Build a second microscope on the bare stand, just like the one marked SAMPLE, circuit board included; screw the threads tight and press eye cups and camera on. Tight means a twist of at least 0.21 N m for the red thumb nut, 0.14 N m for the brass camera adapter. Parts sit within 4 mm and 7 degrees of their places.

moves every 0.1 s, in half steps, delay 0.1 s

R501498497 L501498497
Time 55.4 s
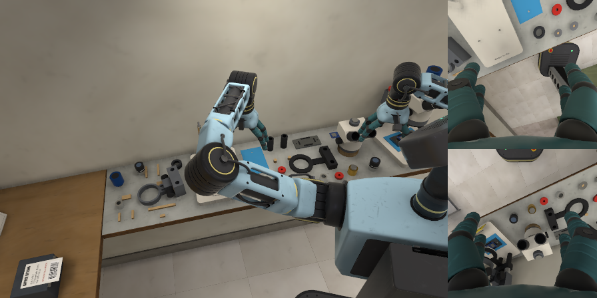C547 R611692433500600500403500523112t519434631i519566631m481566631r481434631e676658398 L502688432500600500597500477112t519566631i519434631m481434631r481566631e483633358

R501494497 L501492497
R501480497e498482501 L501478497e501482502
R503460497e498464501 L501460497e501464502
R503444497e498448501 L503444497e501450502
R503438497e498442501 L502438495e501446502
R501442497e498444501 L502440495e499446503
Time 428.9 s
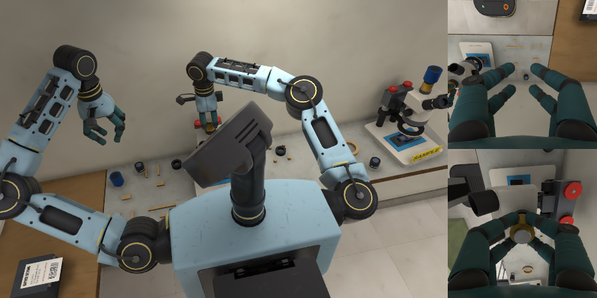C547 R473684451500600500497500600006t519489629i519511630m481512630r481488630e540634413 L411647404500600500402500481021t518518631i519482631m481482631r481518631e383628343

R503498497501656502500
R503498497500656500500
R503498497501656502500t500506498i500489495m500488495r500511495e492484490
R501498497500656500500t500502499i500496498m500495498r500504498
R501498497500646500500t500499500i500501500m500501500r500499500
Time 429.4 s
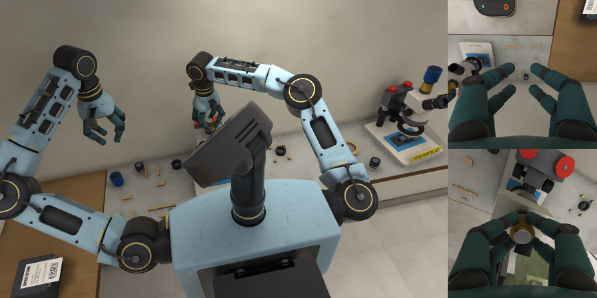C547 R473684451500600500587500549007t519489629i519511630m481512630r481488630e539631412 L411647404500600500402500481021t518518631i519482631m481482631r481518631e383628343

R501498497500568500500t500497500i500503500m500503500r500497500
R503498497500474500500t500496500i500504500m500504500r500496500e498502501
R503498497500394500500
R503498497502362499500
R504498499500376500500
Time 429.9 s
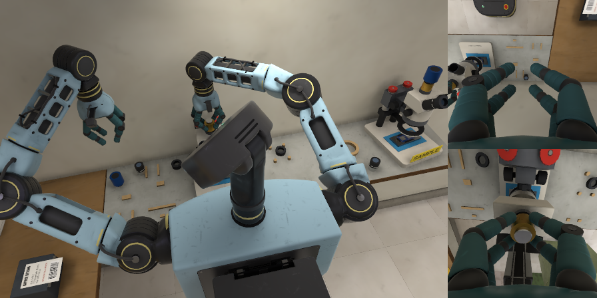C547 R473684450500600500592500538016t519484629i519517630m481517630r481484630e539630411 L411647404500600500402500481021t518518631i519482631m481482631r481518631e383628343

R504500499500406500500e501510504
R504500499500432500500
R503500497501444502500t500499500i500501500m500501500r500499500
R503498497501448502500t500498500
R504498499500444500500
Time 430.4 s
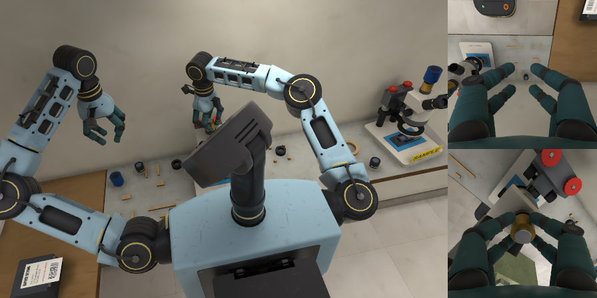C547 R473684450500600500553500585017t519484629i519517630m481518630r481483630e540632412 L411647404500600500402500481021t518518631i519482631m481482631r481518631e383628343

R504500499500420500500i500501500
R504500499500388500500t499499501i500502501m500501501r500498501e497510503
R503498497500362500500t499498501m500502501
R503498497500350500500i500502501r500498501
R503498497500346500500t500498501
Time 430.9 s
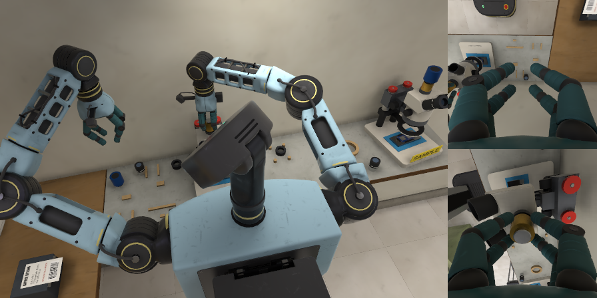C547 R473684450500600500487500599022t518481630i519519631m481519631r481481631e540633413 L411647404500600500402500481021t518518631i519482631m481482631r481518631e383628343

R504500499500344500500m500501500e498516505
R504500499500344500500r500499500
R504500499500344500500
R504498499502344499500e495512504
R504498499500344500500
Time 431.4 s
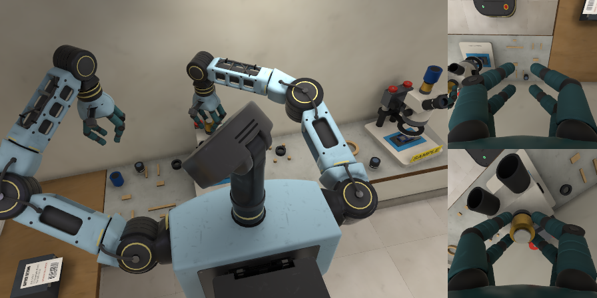C547 R473684450500600500406500534024t519479631i519520631m481520631r481480631e541637415 L411647404500600500402500481021t518518631i519482631m481482631r481518631e383628343

R504498499502344499500
R503500497500344500500e495512504
R501500497502344499500
R501500497500344500500
R501500497502344499500e494510502
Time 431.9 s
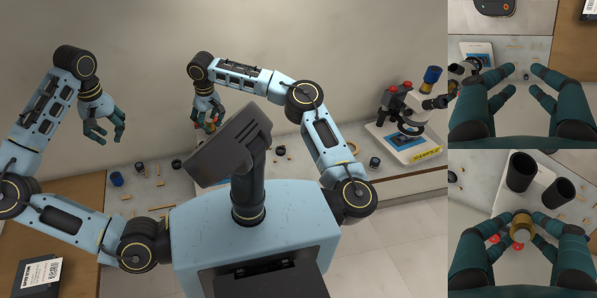C547 R473684451500600500427500432024t519479631i519520631m481520631r481480631e541639415 L411647404500600500402500481021t518518631i519482631m481482631r481518631e383628343

R503498497500344500500
R504500499502344499500e496502500
R504498499500344500500t500505500i500495500m500496500r500504500
R504498499502344499500
R503498497502350499500t500505500i500495500m500495500r500504500
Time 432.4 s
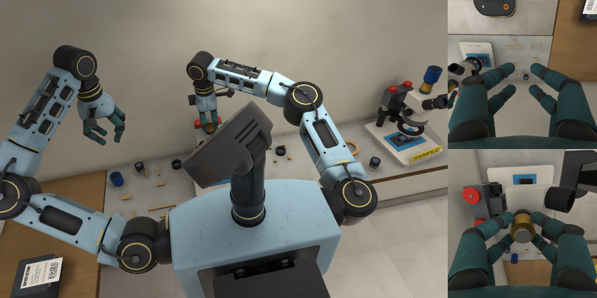C547 R473684451500600500527500404020t519482631i519518631m481519631r481481631e540640416 L411647404500600500402500481021t518518631i519482631m481482631r481518631e383628343

R503500497502388499500t500504500i500499500m500495500r500504500
R503500497500436500500t500502499i500496498m500498499r500502499
R501500497500474500500t500506498i500489496m500492497r500509497
Rt500509496i500482493m500486494r500515494
Rt500506497i500488495m500489496r500511496
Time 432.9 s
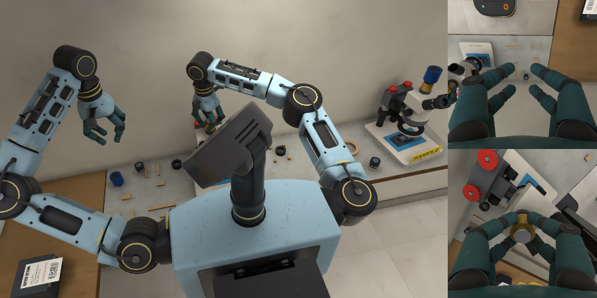C547 R473684451500600500577500436010t519487630i519513630m481514630r481487630e540642416 L411647404500600500402500481021t518518631i519482631m481482631r481518631e383628343

Rt500506497i500488495
R501498497500522500500t500507497i500486494m500488495r500511495e499494496
R504496499501568502500t499508497i500484493m500486494r500513494
R504496499501612502500m500485493
R504496499501642502500r500513494e499490498
R502498499498654501500
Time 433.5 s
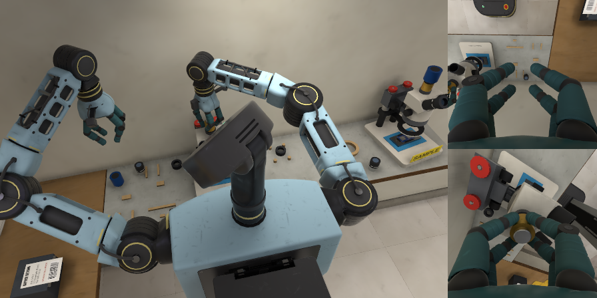C547 R473684451500600500557500418007t519488629i519512630m481512630r481488629e541641416 L411647404500600500402500481021t518518631i519482631m481482631r481518631e383628343

R502496499498658501500
R502498499500658500500e493488494
R504498499500658500500
R504498499500658500500
R504496499500658500500
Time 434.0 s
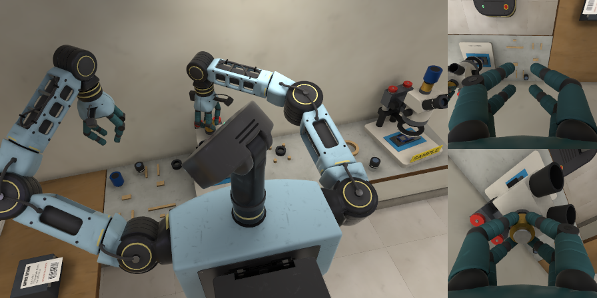C547 R473684451500600500454500411007t519488630i519512630m481512630r481488629e540639415 L411647404500600500402500481021t518518631i519482631m481482631r481518631e383628343

R504498499500656500500e498488494
R504498499501656502500
R503498497501656502500
R503498497501656502500e499490496
R503498497498656501500
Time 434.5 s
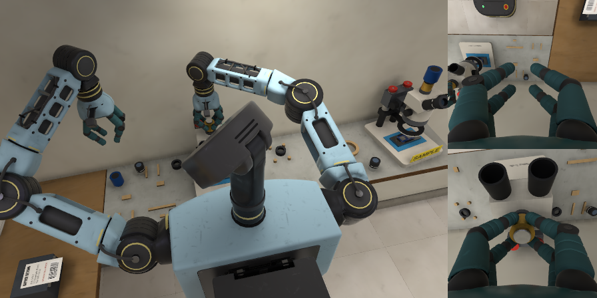C547 R473684451500600500400500501007t519488630i519512630m481512630r481488629e541637415 L411647404500600500402500481021t518518631i519482631m481482631r481518631e383628343

R503498497498656501500e495486493
R503498497500656500500
R503498497501656502500
R503498497501656502500e495484493
R503498497501656502500
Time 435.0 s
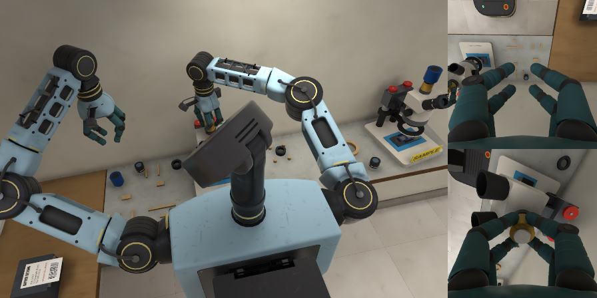C547 R473684451500600500445500584007t519488630i519512630m481512629r481488629e540635414 L411647404500600500402500481021t518518631i519482631m481482631r481518631e383628343

R503498497500656500500
R503498497500656500500
R501498497500656500500e490486491
R501498497500656500500
R501498497500656500500t500505498i500492496m500492497r500507497
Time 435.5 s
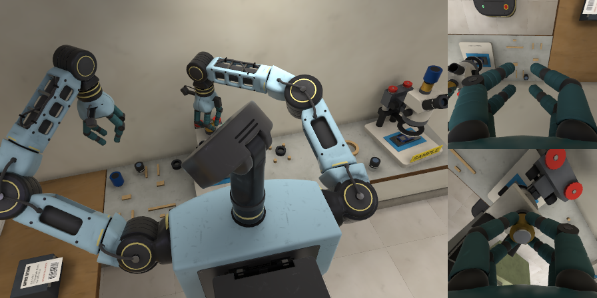C547 R473684451500600500558500581007t519488630i519512630m481512629r481488629e540632413 L411647404500600500402500481021t518518631i519482631m481482631r481518631e383628343

R501498497500656500500t500501500i500499500m500499500r500501500e490486489
R501498497500612500500t500498500i500502500m500502500r500498500
R503498497500522500500t500496500i500503500m500504500r500496500
R503498497500432500500t500495500i500503500r500496500
R503498497500372500500r500497500e503514508
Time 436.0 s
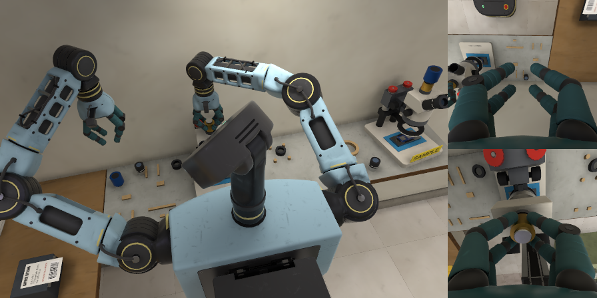C547 R473684451500600500600500508012t519486630i519514630m481515630r481486630e539629411 L411647404500600500402500481021t518518631i519482631m481482631r481518631e383628343

R504500499501366502500i500501499m500501499
R504500499501390502500
R504500499501420502500
R504498499502438499500
R503498497500446500500
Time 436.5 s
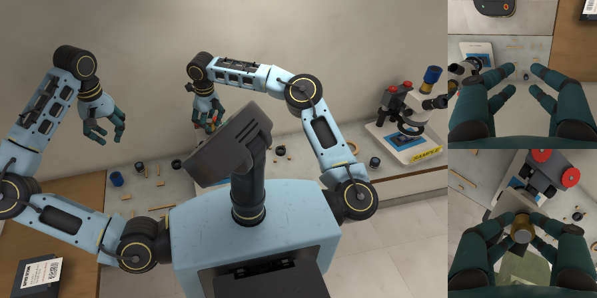C547 R473684451499600500566500576018t519483630i519517630m481517629r481483630e540632413 L411647404500600500402500481021t518518631i519482631m481482631r481518631e383628343

R503498497500448500500m500500501
R503500497500434500500e496506501
R504500499500404500500
R504500499500374500500
R504498499500354500500e498514505
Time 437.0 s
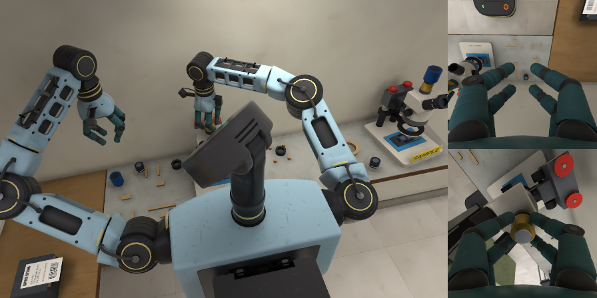C547 R473684450500600500526500597018t519483630i519517630m481517630r481483630e540633413 L411647404500600500402500481021t518518631i519482631m481482631r481518631e383628343

R504498499500346500500i500502501m500501500r500499500
R504498499500344500500
R503500497500344500500t499498501i500502501m500502501r500498501e497514503
R503500497500344500500i500502501m500502501r500498501
R503500497503344501500t500498501m500502501r500498501
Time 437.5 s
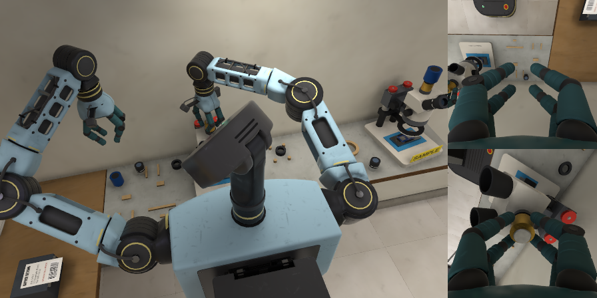C547 R473684451500600500429500570020t519482630i519519630m481518630r481482630e541636414 L411647404500600500402500481021t518518631i519482631m481482631r481518631e383628343

R503498497500344500500e497512503
R504500499500344500500t500499500i500501500m500501500r500499500
R502498499500344500500m500501500r500499500
R502500499502344499500e494510502
R501500497502344499500
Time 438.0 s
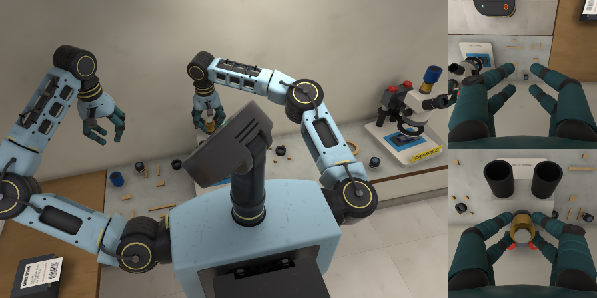C547 R473684450500600500402500480024t519480631i519520631m481520631r481480631e541638415 L411647404500600500402500481021t518518631i519482631m481482631r481518631e383628343

R503498497502344499500
R503498497500344500500e496506500
R504498499500344500500
R504500499500344500500
R503500497502344499500t500504500i500495500m500495500r500504500
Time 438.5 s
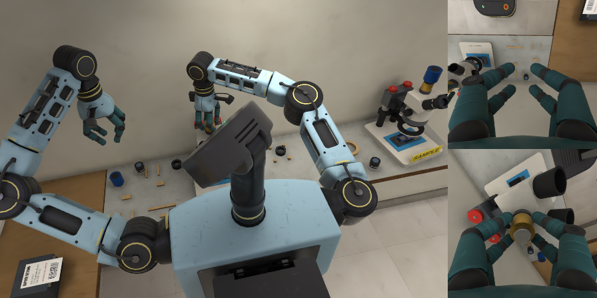C547 R473684451500600500473500404024t519480631i519520631m481520631r481480631e540640416 L411647404500600500402500481021t518518631i519482631m481482631r481518631e383628343

R503500497502344499500e496508501
R503498497502366499500t500504500i500495500m500495500r500504500
R503498497500412500500t500504500i500496500m500496500r500504500
Rt500501500i500497499m500497499r500502500
Rt500504498i500491496m500492496r500507497
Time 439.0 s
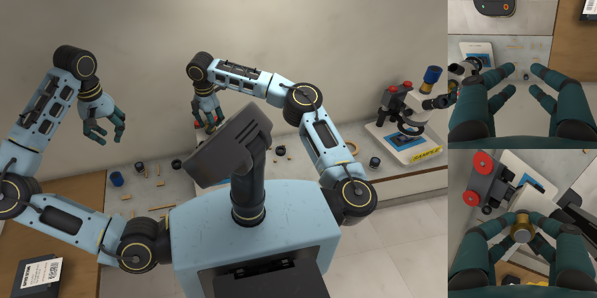C547 R473684450500600500573500432015t519485631i519516631m481515631r481484631e540642416 L411647404500600500402500481021t518518631i519482631m481482631r481518631e383628343

Rt500508496i500485493m500486493r500514494
Rt500507497i500488495m500489495r500511495
Ri500490496
Rm500491497r500508497
R502496499
Rt500505498
R501496497
Rt499506498i500488495m500488495r500510496
Rt499507497i500486494m500486494r500512495
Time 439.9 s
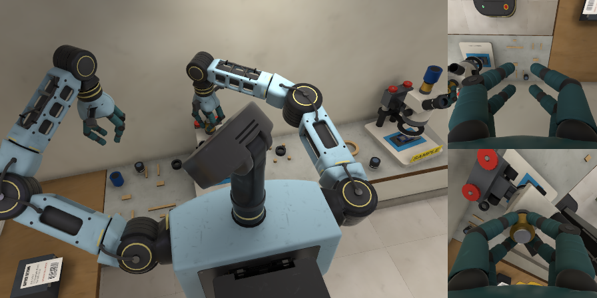C547 R473684450500600500577500436009t519488629i519513630m481512630r481488629e540642416 L411647404500600500402500481021t518518631i519482631m481482631r481518631e383628343

Rt499508497i500484493m500485493r500514494
hold
R501496497501504502500
R501496497501544502500
R502496499501590502500
R502496499501630502500e497494499
R502496499500650500500
R502496499500656500500e496488495
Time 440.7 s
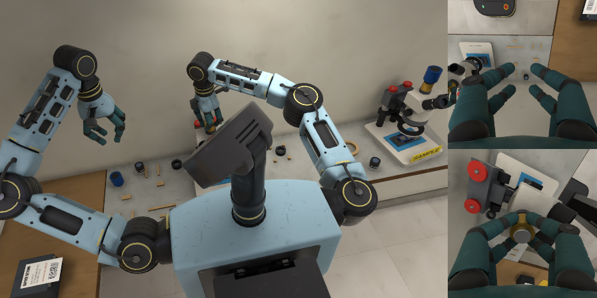C547 R473684451500600500557500418008t519488629i519512630m481512630r481488629e541642416 L411647404500600500402500481021t518518631i519482631m481482631r481518631e383628343

R502496499498658501500
R502496499501658502500e498486494
R502496499501658502500
R503496497501658502500
R504496499498658501500e496488495
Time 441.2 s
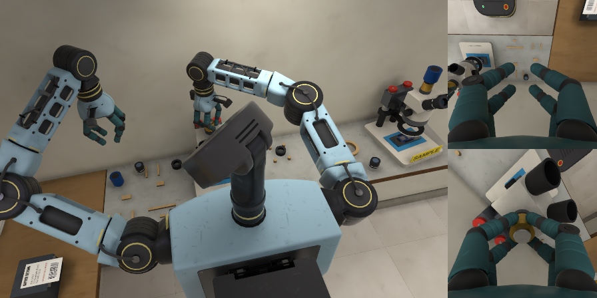C547 R472684451500600500454500411008t519488629i519512630m481512630r481488629e541639416 L411647404500600500402500481021t518518631i519482631m481482631r481518631e383628343

R504496499499658503500
R504496499498656501500
R503496497501656502500
R503496497498656501500e495488493
R503496497501656502500
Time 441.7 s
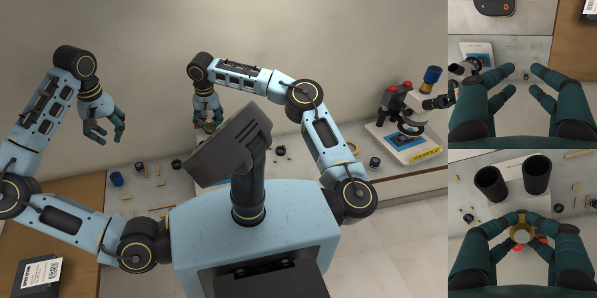C547 R473684451500600500400500500008t519488629i519512630m481511630r481488629e541638415 L411647404500600500402500481021t518518631i519482631m481482631r481518631e383628343

R503496497499656503500
R503496497501656502500i500486494e495484493
R503496497498656501500
R501496497500656500500
R501496497501656502500t500506497i500489495m500489495r500511495
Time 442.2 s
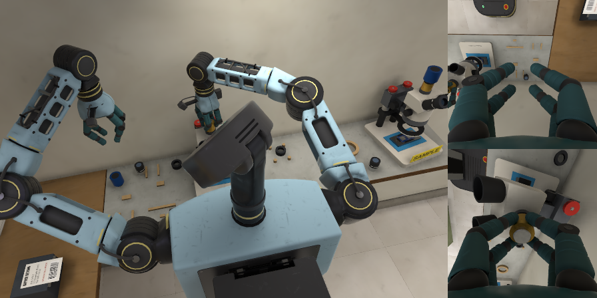C547 R473684451500600500454499589008t519488629i519512630m481511630r481488629e541635414 L411647404500600500402500481021t518518631i519482631m481482631r481518631e383628343

R501496497501656502500t500502499i500496498m500496498r500504498e495484491
R501498497501646502500t500499500i500501500m500501500r500499500
R501498497500574500500t500497500i500503500m500503500r500497500
R501498497500486500500t500496500i500504500m500504500r500496500
R501498497500412500500
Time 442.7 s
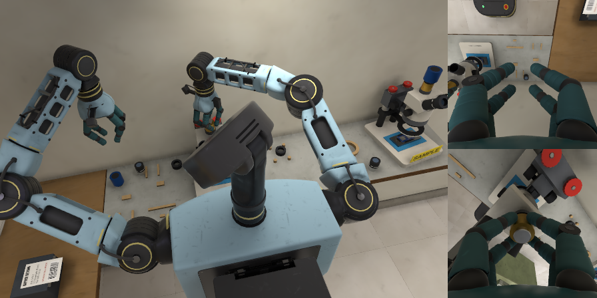C547 R473684451499600501555500583011t519486630i519513630m481513630r481487630e540632412 L411647404500600500402500481021t518518631i519482631m481482631r481518631e383628343

R503498497500380500500t500499500e502512506
R504498499500392500500
R503500497500418500500
R503500497500442500500
R503500497500452500500
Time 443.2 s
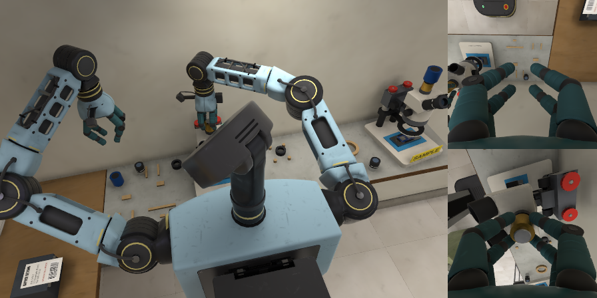C547 R472684451499600500504500600017t519483629i519517630m481517630r481483630e540634413 L411647404500600500402500481021t518518631i519482631m481482631r481518631e383628343

R504498499500454500500
R504498499500452500500
R504498499500430500500e498504501
R503500497502404499500
R503500497502382499500t500499500i500501500m500502500r500499500
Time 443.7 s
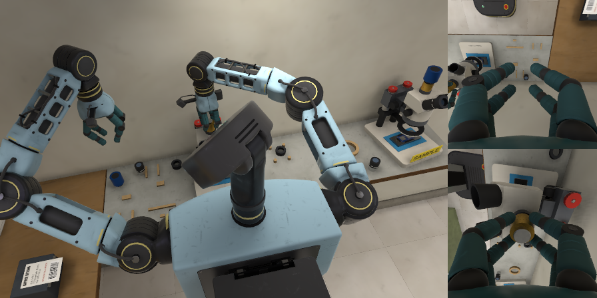C547 R473684451500600500469500595017t519483629i519517630m481517630r481483630e540635414 L411647404500600500402500481021t518518631i519482631m481482631r481518631e383628343

R503500497500370500500t499501501i500498501m500498501r500502501e496508501
R504498499500366500500m500502501
R504498499500370500500t500502501i500497501m500503501
R502498499500404500500t500503501i500497501r500503501
R502500499500444500500t500502499i500495498m500493498r500505498
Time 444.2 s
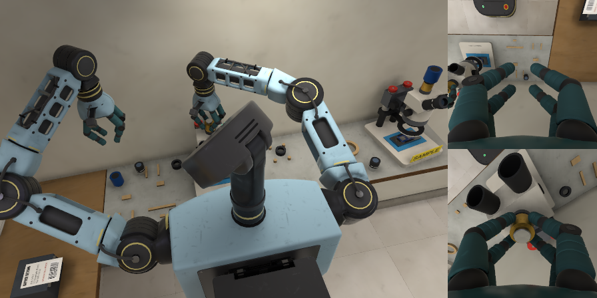C547 R473684451499600500405499532015t518484631i519515631m481518631r481484631e541637415 L411647404500600500402500481021t518518631i519482631m481482631r481518631e383628343

Rt500506497i500488495m500485495r500512495
Rt500510495i500482491m500480492r500518491
Rt500507497i500487494m500488495r500514494
Rt500505498i500491496m500494498r500509496
R503496497502508499500t499506498i500488495m500492497r500512495
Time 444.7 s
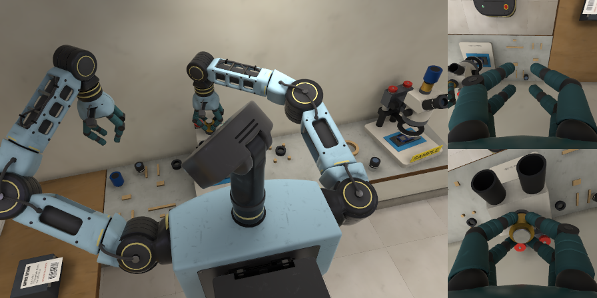C547 R472684451499600500400500508008t519487629i519512630m481511629r481487630e541638415 L411647404500600500402500481021t518518631i519482631m481482631r481518631e383628343

R505498496502522499500t499504498i500491496m500494498r500509496
R505498496502536499500
R505498496500544500500
R505498496500548500500
R505498496500548500500e496492495
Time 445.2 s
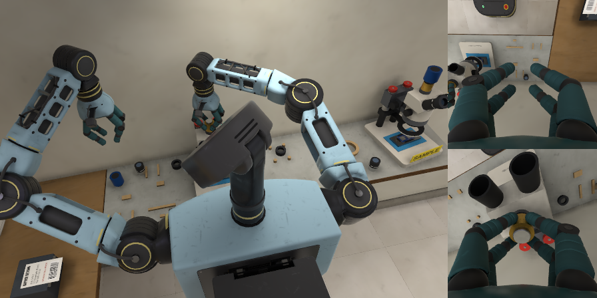C547 R473684451500600501403500524009t519487629i519512630m481512629r481487630e541637415 L411647404500600500402500481021t518518631i519482631m481482631r481518631e383628343

R505498496500548500500t500505499i500490496m500492497r500510497
R505498496500548500500t500507498i500488495m500490496r500512496
R505498496501548502500t500508497i500486494m500488495r500513494
R505498496501548502500i500485493m500487494r500514493
R505498496501548502500
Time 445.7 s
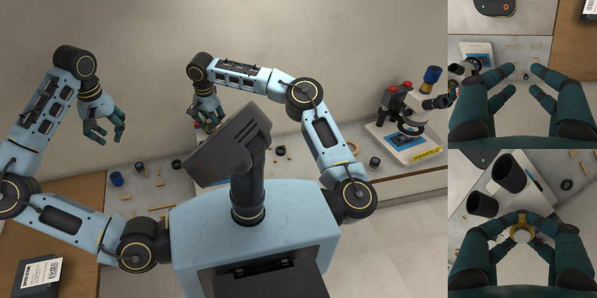C547 R473684451500600501414500552008t519487629i519512630m481512629r481488630e541636414 L411647404500600500402500481021t518518631i519482631m481482631r481518631e383628343

R503498497500548500500t499503499i500490496m500493497r500508497
R503498497498548501500t499504498i500489495m500491496r500510496
R503498497498548501500t499503499i500490496m500493497r500508497
R503498497500548500500t500505498m500491496r500509496
R503498497500548500500t500506498i500488495m500489496r500511496e496492495
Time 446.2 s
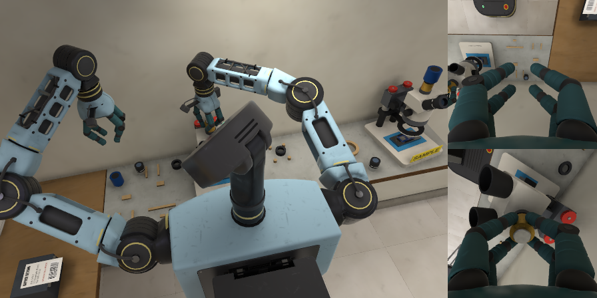C547 R473684451500600500439500579008t519487629i519512630m481512629r481488630e541636414 L411647404500600500402500481021t518518631i519482631m481482631r481518631e383628343

R503498497500544500500t500507497i500486493m500487494r500512494
R505498496501536502500t499508497r500513494
R505498496501526502500m500487494
R505496496500520500500
R503496497500518500500t500509497i500485493m500485494r500514494
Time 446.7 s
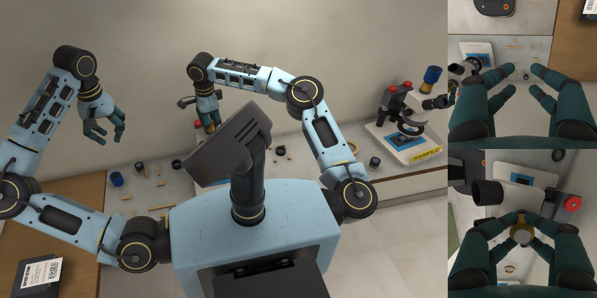C547 R473684451500600500462500593007t519488629i519511629m481512629r481489629e541635414 L411647404500600500402500481021t518518631i519482631m481482631r481518631e383628343

R503496497500516500500
R503496497501514502500
R503498497500510500500
hold
hold
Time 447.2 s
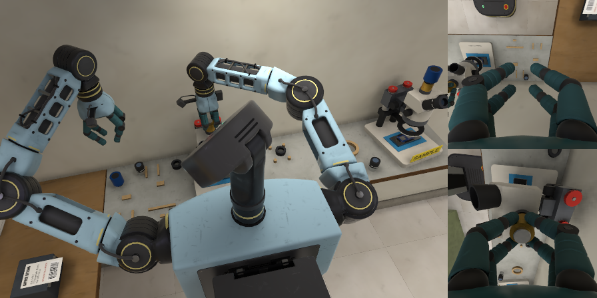C547 R473684451500600500473500596006t519488629i519511629m481511629r481489630e541634414 L411647404500600500402500481021t518518631i519482631m481482631r481518631e383628343

hold
R503498497500500500500
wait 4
Rt499506498i500489496m500489496r500510496
Rt500502500i500497499m500497499r500503499
Rt500499500i500501500m500501500r500499500
Rt500497500i500503500m500503500r500497500
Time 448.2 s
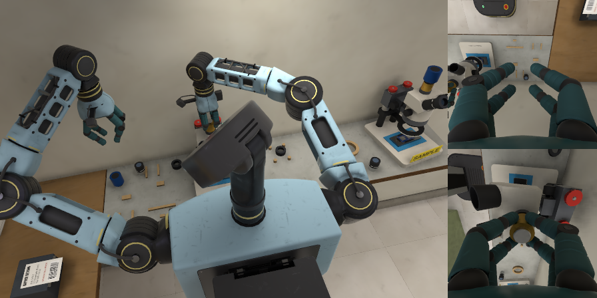C547 R473684451500600500473500596007t519488630i519511630m481512630r481488630e540635414 L411647404500600500402500481021t518518631i519482631m481482631r481518631e383628343

Rt500496500i500504500m500504500r500496500
hold
Rr500498500
Rr500498500
hold
Ri500501500
Ri500501500
Rr500501500
Ri500500499
Rt500499500i500502500m500502500r500498500
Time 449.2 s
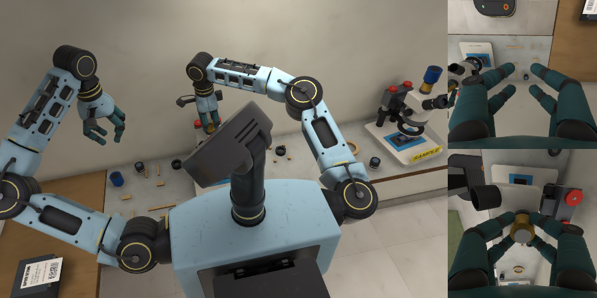C547 R473684450500600500473500596017t519483630i519517630m481517630r481483630e540635414 L411647404500600500402500481021t518518631i519482631m481482631r481518631e383628343

Rt500498501
Ri500502501
Rt499498501i500502501m500502501r500498501
R504500499t499498500i500502501
Rm500502501
Rt500499500r500499500
R503500497i500501500
hold
R503500497
hold
R504494499
R504486499
R503470497
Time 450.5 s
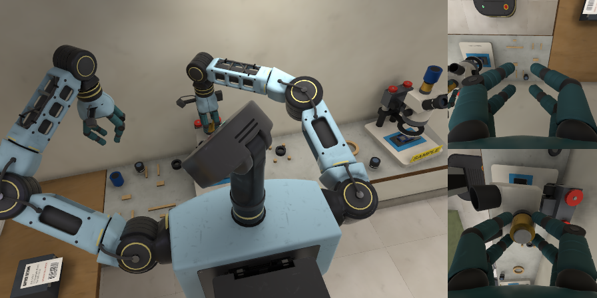C547 R473684450500600500473500596024t519480631i519520631m481520631r481480631e540635414 L411647404500600500402500481021t518518631i519482631m481482631r481518631e383628343

R503454497
R508446499
R516444503500498500500
R533460509500494500500
R554482518500492500500
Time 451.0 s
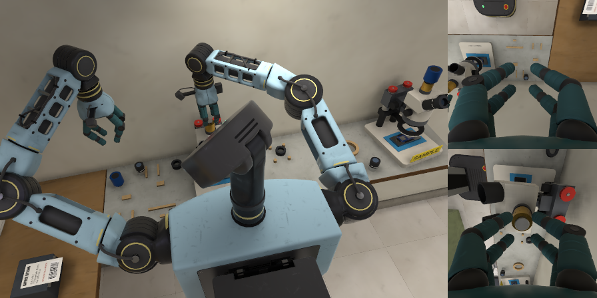C547 R473676451500600500473500596024t519480631i519520631m481520631r481480631e540632413 L411647404500600500402500481021t518518631i519482631m481482631r481518631e383628343

R575512530500488500500e561502514
R593536538500484500500t500498500i500502500m500502500r500499500e577510518
R603554543500480500500t500493500i500507500m500507500r500493500e585518517
R607566541500476500500
R605574542500474500500r500495500
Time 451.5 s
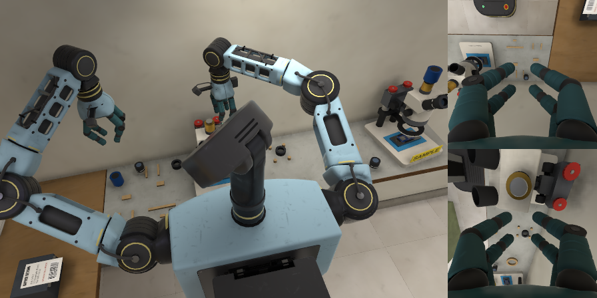C547 R487678457500600500465500594029t519477631i519523631m481522631r481478631e552632415 L411647404500600500402500481021t518518631i519482631m481482631r481518631e383628343

R603580541500470500500
R601584542500470500500
R600588540499468498500
R597590539500468500500e556542503
R595592537500466500500e549540501
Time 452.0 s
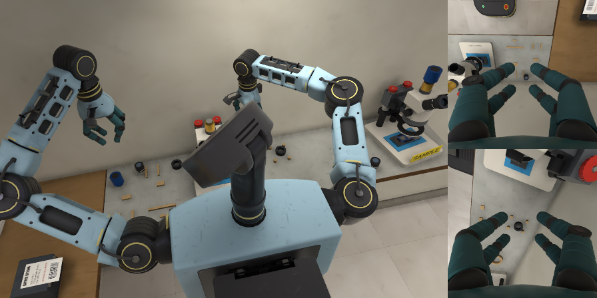C547 R506693465499600500449499586038t519473631i519527631m481527631r481473631e568641418 L411647404501600500402500481021t518518631i519482631m481482631r481518631e383628343

R592594536500468500500
R590598535502468499500
R585602535502470499500
R580606532502472499500
R571610529500474500500
